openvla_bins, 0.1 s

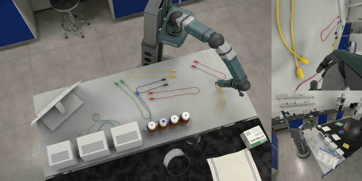R 637 -69 2081, 16 -29 94, -98 7 19, 13, tips 17 27 107, 17 67 108, 6 44 74. Base. Camera 1943, -3 -41 -91

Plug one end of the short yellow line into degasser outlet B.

128 129 134 125 122 138 36 128 128 128 128 128 128 128 128 128 128 128 128
